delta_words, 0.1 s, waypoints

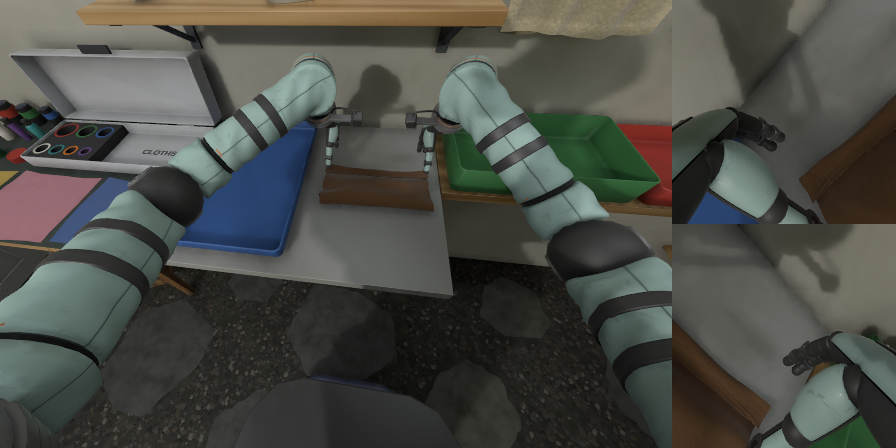R 192 399 443, -3 98 -20, 13 21 97, 81, tips 13 -9 104, 18 88 104, 3 88 105. L -27 399 471, -3 98 -20, -13 -20 -97, 81, tips 12 8 104, 18 -88 105, 4 -88 106. Base. Head 9 41. Camera 456, -3 83 55, 100 4 0

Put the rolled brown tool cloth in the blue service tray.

R up 12 near 18 tipaway 4 tipright 1t500498499i500501500m500501500 L left 5 up 11 near 17 tipaway 4 tipright 1t500502500i500498499m500499500 B500500500 E499500
